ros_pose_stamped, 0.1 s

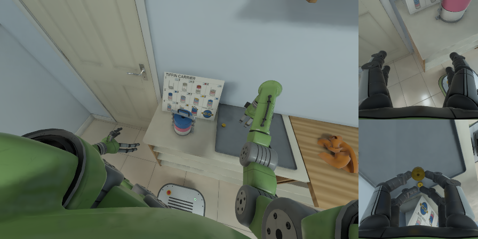R 584 -295 159, 0 -1 -100, -85 52 0, 23, tips 19 -19 147, 18 20 147, -18 10 144, -18 -9 144. L 330 374 134, 69 -24 -68, -44 -89 -13, 126, tips 18 74 147, 18 -74 147, -18 -74 147, -18 74 147. Base. Camera 103 15 776, 55 12 -83, 21 -98 0
right_pose: {position: {x: 0.5836, y: -0.2945, z: 0.1593}, orientation: {x: 0.491, y: -0.871, z: 0.003, w: 0.004}}
right_gripper: {position: 0.0232}
right_thumb: {thumb_x: 0.0185, thumb_y: -0.0192, thumb_z: 0.1469}
right_index: {index_x: 0.0184, index_y: 0.0200, index_z: 0.1467}
right_middle: {middle_x: -0.0184, middle_y: 0.0100, middle_z: 0.1437}
right_ring: {ring_x: -0.0184, ring_y: -0.0087, ring_z: 0.1435}
left_pose: {position: {x: 0.3296, y: 0.3743, z: 0.1336}, orientation: {x: 0.887, y: -0.233, z: 0.396, w: 0.033}}
left_gripper: {position: 0.1261}
left_thumb: {thumb_x: 0.0184, thumb_y: 0.0740, thumb_z: 0.1466}
left_index: {index_x: 0.0184, index_y: -0.0741, index_z: 0.1465}
left_middle: {middle_x: -0.0184, middle_y: -0.0741, middle_z: 0.1465}
left_ring: {ring_x: -0.0184, ring_y: 0.0741, ring_z: 0.1465}
base: {forward: 0.0000, left: 0.0000, turn_left: 0.000}

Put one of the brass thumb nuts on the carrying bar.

right_pose: {position: {x: 0.5976, y: -0.2456, z: 0.1797}, orientation: {x: 0.550, y: -0.835, z: 0.001, w: 0.002}}
right_gripper: {position: 0.0081}
right_thumb: {thumb_x: 0.0185, thumb_y: -0.0137, thumb_z: 0.1449}
right_index: {index_x: 0.0184, index_y: 0.0120, index_z: 0.1447}
right_middle: {middle_x: -0.0184, middle_y: 0.0130, middle_z: 0.1447}
right_ring: {ring_x: -0.0184, ring_y: -0.0116, ring_z: 0.1445}
left_pose: {position: {x: 0.3294, y: 0.3742, z: 0.1337}, orientation: {x: 0.887, y: -0.233, z: 0.397, w: 0.033}}
base: {forward: 0.0000, left: -0.0002, turn_left: 0.000}
